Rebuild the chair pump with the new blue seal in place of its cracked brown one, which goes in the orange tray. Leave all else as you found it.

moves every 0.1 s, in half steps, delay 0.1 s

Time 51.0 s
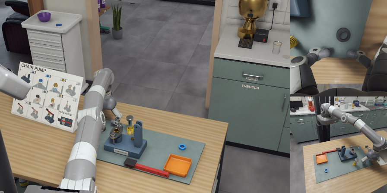C533 R447808663500600501407500537042t500466658i530622659m500531660r470625657e443733564

R503442486500506500500
R502446479500508500500
R505448476498510499500
R510454465498516499500
R512462453500520500500
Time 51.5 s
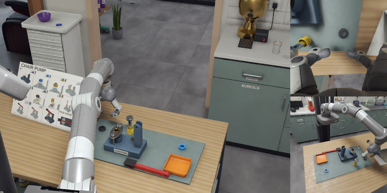C533 R448791657500600500411500545042t500466658i530622659m500531660r470625657e440707560

R511464444500524500500
R516470433498528499500e496408455
R519476424497532501500e496410449
R519476419497534501500
R517478419498536499500
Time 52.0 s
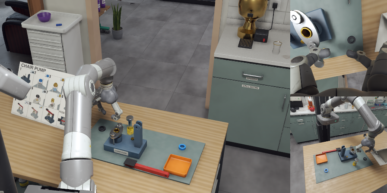C533 R452784641500600501425499566042t500466658i530622659m500531660r470625657e438685549

R519480419498536499500
R521482420498534499500
R521486420498534499500
R516498427497532501500
R513518445497524501500
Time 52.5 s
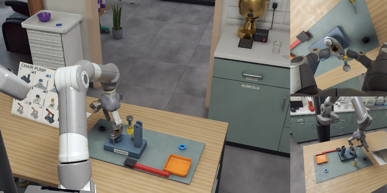C533 R458779617500600501454499589042t500466658i530622659m500531660r470625657e435665531

R510530465498514499500
R504520484498506499500
hold
R500500500
hold
